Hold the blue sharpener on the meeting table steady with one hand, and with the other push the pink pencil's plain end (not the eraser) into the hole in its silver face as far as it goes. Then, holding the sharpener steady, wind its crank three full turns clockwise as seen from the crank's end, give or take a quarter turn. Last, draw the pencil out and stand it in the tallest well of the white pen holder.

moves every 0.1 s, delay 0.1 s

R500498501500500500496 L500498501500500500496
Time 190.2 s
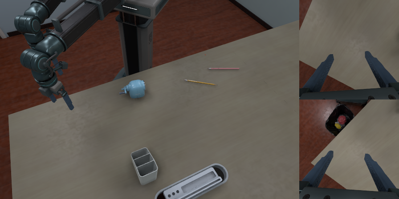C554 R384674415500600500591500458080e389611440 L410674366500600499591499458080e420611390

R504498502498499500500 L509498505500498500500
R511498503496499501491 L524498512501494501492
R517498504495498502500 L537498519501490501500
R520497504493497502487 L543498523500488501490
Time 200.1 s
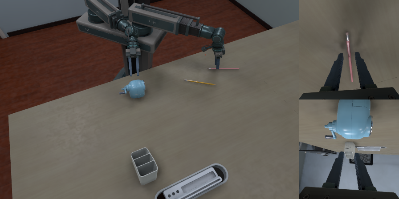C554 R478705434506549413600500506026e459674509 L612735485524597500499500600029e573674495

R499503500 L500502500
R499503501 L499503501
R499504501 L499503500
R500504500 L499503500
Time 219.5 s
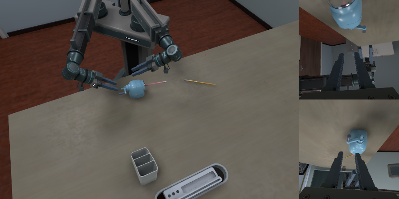C554 R456706417573566518476499597030e411665431 L477697434414552495506500400025e520665460

hold
hold
hold
R500502501 L500501501
R500508501e500510500 L500508501e500510499
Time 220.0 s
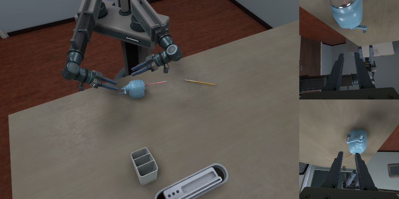C554 R456706417573566518476499597030e411665432 L477698434414552495506500400025e520665461

R500517501e501517500 L500517501e500517500
R499523501e501522500 L499523501e499522500
R499524501e501522500 L499523501e499522500
R500520501e500522500 L500520501e500522500
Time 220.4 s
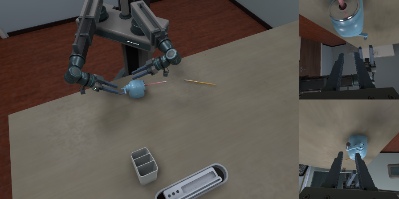C554 R456717417573566518476499597030e411674432 L477708434415552495506500400025e520674461

R500513501e499516500 L500513501e501516500
hold
hold
R502499501499500500500 L503500499500500499500
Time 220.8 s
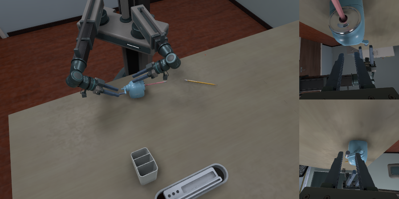C554 R456719417573566518476499597030e411678431 L477710434414552495506500400025e520678460

R504501501498500501500 L507504497500500497500
R506503501499500502500 L505507498500500496500
R507504502499500503500 L501507500500500496500
R506503502499500502500 L499506501500500496500
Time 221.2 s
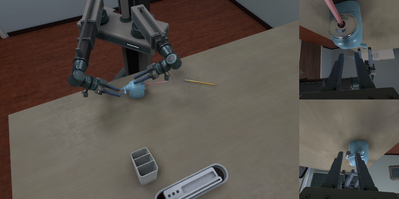C554 R458721417571568517476500597030e414678432 L479713433417556495506500400025e520678459

R504502502499500502500 L500505502500500497500
L500504501500500497500
L500503501500500498500
L499502501500500498500
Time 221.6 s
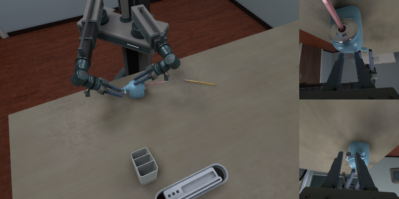C554 R460722418570570517476500597030e416678433 L479715433420560495506500400025e519678459

L499502501500500498500
hold
R500499501500500500470
hold
L499501502
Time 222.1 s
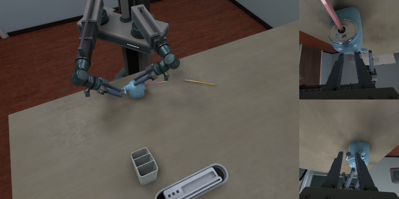C554 R460722418570570517476500597030e416678433 L479716433421560495506500400025e519678459

hold
hold
hold
hold
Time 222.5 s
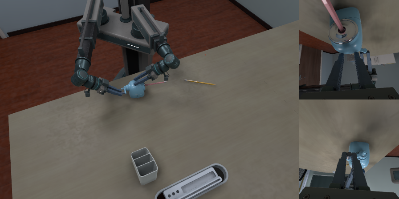C554 R460722418570570517476500597012e416678433 L479716433421560495506500400025e519678459

hold
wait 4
L499503501501500498500
L499504501501500497500
L500505502
